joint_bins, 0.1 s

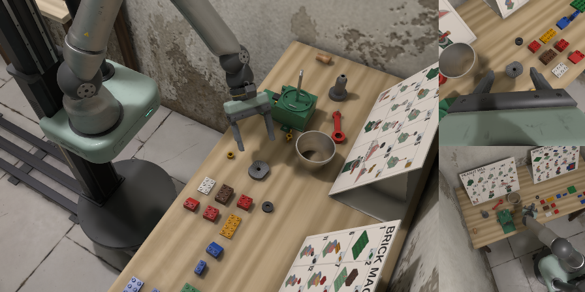R joints -60 26 -35 123 125 -29 115, 519 113 875, 53 -41 -74, -61 -80 0, 78. Torso joints 426. Camera 787 -477 1765, -32 48 -82, 86 51 -3

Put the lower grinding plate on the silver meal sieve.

127 132 126 128 126 129 132 182 128
